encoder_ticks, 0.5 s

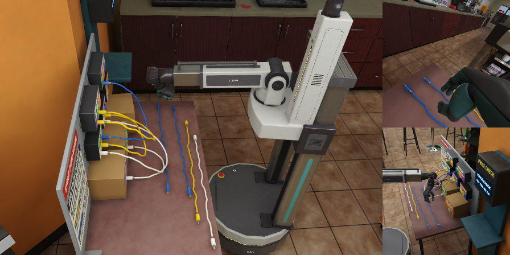R joints 1 84 109 -26 -104 159, 593 -111 945, 26 -21 -94, -90 -42 -15, 23, tips 15 29 122, 24 66 123, 6 67 123, -9 31 78, -18 32 70. Torso joints 707. Base. Camera 460 1419 2095, -2 -75 -66, -100 -3 6
2058,3005,109,1751,867,3862,23,15,29,122,24,66,123,6,67,123,-9,31,78,-18,32,70,707,0,0,2048

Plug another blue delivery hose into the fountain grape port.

2148,2917,192,1743,862,3925,23,15,29,122,24,66,123,6,67,123,-9,31,78,-18,32,70,707,0,0,2048
